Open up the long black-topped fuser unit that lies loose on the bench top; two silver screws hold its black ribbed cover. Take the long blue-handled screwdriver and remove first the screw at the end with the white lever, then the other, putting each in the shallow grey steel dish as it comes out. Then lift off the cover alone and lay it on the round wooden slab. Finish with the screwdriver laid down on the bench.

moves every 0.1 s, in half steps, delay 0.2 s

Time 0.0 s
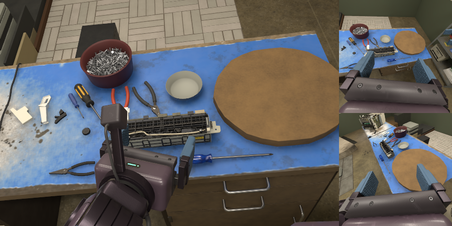C553 R589637363411531534536502593094e679636277 L484607319524541588596503472094e426657250

hold
R500494498 L502492499e497488495
R502480499501500502500e505508503 L505476497501500502500e496466483
R505462497503500503500e512506511 L506456493503500503500e500444467
R505450497e520492517 L506444493e504432458
R503444497500500500500e523478524 L503440495502500500500e506426458
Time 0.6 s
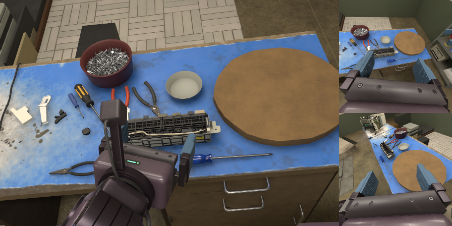C553 R589634363411529534536502593094e679637277 L484603318524541588596504472094e426653249

R500452500500500500500e523474524 L500452500500500500500e510438459
R500456500e521472522 L498460501e514446460
R500460500e519472521 L498462501e514450460
R500460500e519472523 L498462500e516448463
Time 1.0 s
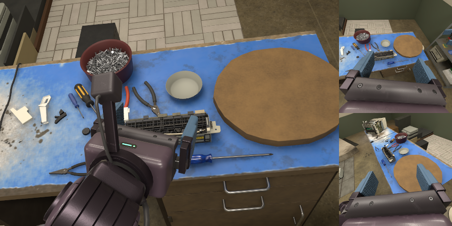C553 R590622362411528534536501593094e684634282 L485591317524540588596505472094e427638241

R498462501e515474522 L498466501e516450463
R498464501498500500500e513478524 L497468503498500500500e515452465
R498468501499500498500e509482523 L495472503e517454465
R497476503499500498500e505488520 L495480503499500498500e518460463
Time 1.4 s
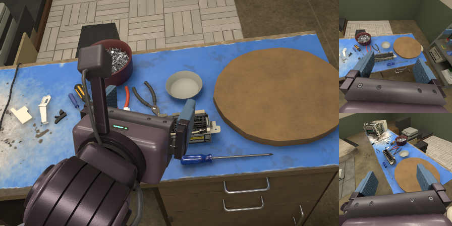C553 R589614362411529534536501593094e687628286 L485583318524540588596505472094e431626233

R497488503497500497500e498502516 L495494505e512476470
R497500503e494508507 L495504505499500498500e503492486
Re497504503
hold
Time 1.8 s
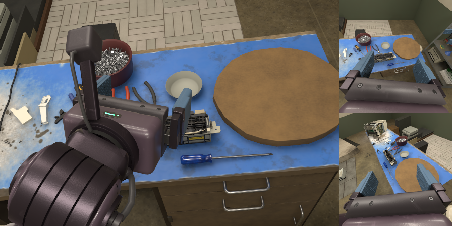C553 R589609362411530534536502593094e688626291 L484579318524541588596503472094e434618225

L503494497
R503496497502500500462
R494504499500500500500 L498506500
R480512499499498498500 L494516500502498499500
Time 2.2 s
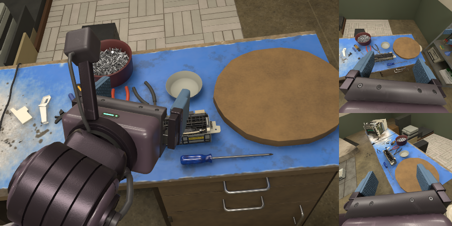C553 R589610363411531534536502593094e688627291 L484580319525541588596502472094e434619225

R459526498500496494500 L486536497509498498500
R437540497500496492500 L479558495513496497500
R420550497498494491500 L468576494514496495500
R413554495499492489500 L466582496516496496500
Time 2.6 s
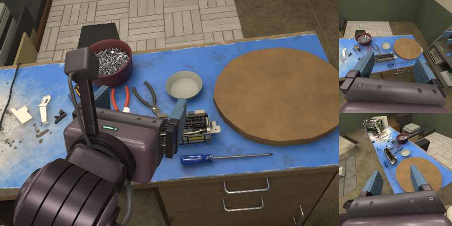C553 R582614362411534532534501594060e688626294 L482586318524537590596503473094e434623222

R413558495499492489500 L467586494517496496500
R413558493499492489500 L468586494518496494500
R411558494497492489500 L467588494518494494500
R410558496497492489500 L467588494517494496500
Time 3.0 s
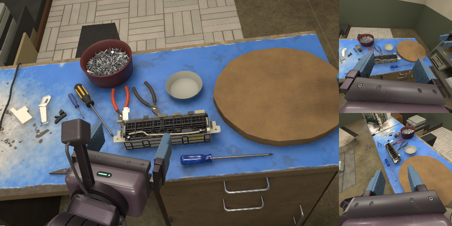C553 R564626361412540527529500596056e682625311 L475604317522526594597502477094e440640208

R413558495497492489500 L467588494517496496500
R413558493499492489500 L467586494518496494500
R411558494499492487500 L467584492516494494500e520520445
R410558496497492487500 L469578492516496496500e506504452
